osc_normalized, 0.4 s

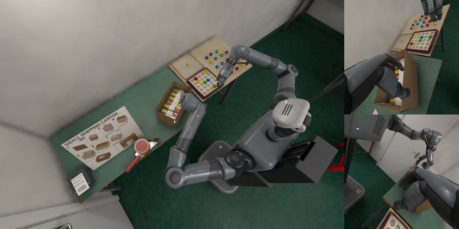R 450 -203 1030, -6 21 -98, -13 97 21, 43, tips 17 17 124, 26 76 124, 6 77 125, -13 40 67. L 494 101 1052, -6 7 -100, -76 64 9, 35, tips 17 -13 124, 27 -84 125, 6 -44 75, -13 -40 67. Base. Camera 217 471 1968, 30 -26 -92, -70 -72 -2

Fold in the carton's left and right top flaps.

[0.349, 0.373, 0.000, 0.193, 0.033, 0.077, 0.10, 0.000, 0.000, 0.000, 0.000, 0.000, 0.000, 0.000, 0.000, 0.000, 0.000, 0.000, 0.000, 0.200, 0.462, -0.109, 0.000, -0.058, 0.746, 0.38, 0.001, -0.008, 0.000, -0.001, 0.010, 0.000, 0.000, 0.000, 0.000, 0.000, 0.000, 0.000, 0.000, 0.000, 0.000]
